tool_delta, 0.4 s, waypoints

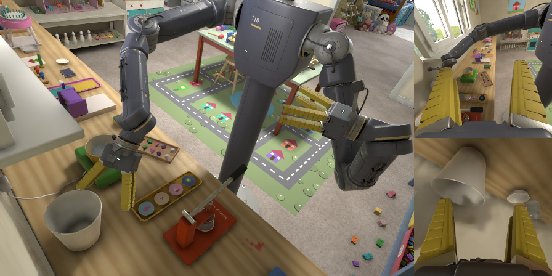R -194 623 416, -29 78 -56, 94 12 -31, 110. L 270 326 567, -81 7 58, 58 1 81, 110. Camera 1542, 10 65 76, 99 -15 0

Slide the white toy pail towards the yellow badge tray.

R497502563500500500460 L500500500500500500501
